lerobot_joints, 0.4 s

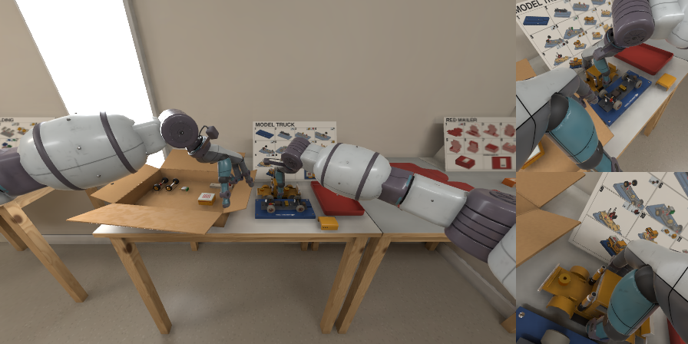R joints 115 33 -80 83 53 -67 55, 941 -92 22, 0 7 -100, 100 1 0, 62, tips 21 15 153, 30 95 155, 6 100 155. L joints 124 48 -81 107 91 -61 40, 739 57 150, -26 -29 -92, -88 46 10, 85, tips 22 14 152, 21 -129 153, 9 -55 93. Torso joints 291. Base. Head 0 28. Camera 266 0 469, 88 0 -47, 0 -100 0
{"right_j1.pos": 114.7, "right_j2.pos": 32.9, "right_j3.pos": -79.8, "right_j4.pos": 83.4, "right_j5.pos": 53.3, "right_j6.pos": -66.7, "right_j7.pos": 55.4, "right_grip.pos": 52, "right_thumb_x.pos": 21.2, "right_thumb_y.pos": 14.8, "right_thumb_z.pos": 153.2, "right_index_x.pos": 29.5, "right_index_y.pos": 95.1, "right_index_z.pos": 154.7, "right_middle_x.pos": 5.6, "right_middle_y.pos": 100.1, "right_middle_z.pos": 154.5, "left_j1.pos": 124.3, "left_j2.pos": 48.4, "left_j3.pos": -81.0, "left_j4.pos": 106.7, "left_j5.pos": 90.7, "left_j6.pos": -60.7, "left_j7.pos": 39.7, "left_grip.pos": 71, "left_thumb_x.pos": 21.6, "left_thumb_y.pos": 13.6, "left_thumb_z.pos": 151.7, "left_index_x.pos": 21.4, "left_index_y.pos": -128.6, "left_index_z.pos": 153.1, "left_middle_x.pos": 8.8, "left_middle_y.pos": -54.6, "left_middle_z.pos": 92.7, "t1.pos": 291.2, "forward.pos": 0.0, "left.pos": 0.0, "turn_left.pos": 0.0, "pan.pos": -0.1, "tilt.pos": 28.0}

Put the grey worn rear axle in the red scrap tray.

{"right_j1.pos": 116.7, "right_j2.pos": 33.0, "right_j3.pos": -78.6, "right_j4.pos": 83.9, "right_j5.pos": 55.1, "right_j6.pos": -69.1, "right_j7.pos": 54.5, "right_grip.pos": 62, "right_thumb_x.pos": 21.2, "right_thumb_y.pos": 10.8, "right_thumb_z.pos": 153.2, "right_index_x.pos": 29.5, "right_index_y.pos": 104.3, "right_index_z.pos": 154.8, "right_middle_x.pos": 5.6, "right_middle_y.pos": 105.7, "right_middle_z.pos": 154.5, "left_j1.pos": 124.3, "left_j2.pos": 48.4, "left_j3.pos": -81.0, "left_j4.pos": 106.7, "left_j5.pos": 90.7, "left_j6.pos": -60.7, "left_j7.pos": 39.7, "left_grip.pos": 71, "left_thumb_x.pos": 21.6, "left_thumb_y.pos": 13.7, "left_thumb_z.pos": 151.5, "left_index_x.pos": 21.4, "left_index_y.pos": -129.1, "left_index_z.pos": 152.9, "left_middle_x.pos": 8.8, "left_middle_y.pos": -54.6, "left_middle_z.pos": 92.8, "t1.pos": 291.3, "forward.pos": 0.0, "left.pos": 0.0, "turn_left.pos": 0.0, "pan.pos": 0.0, "tilt.pos": 28.0}
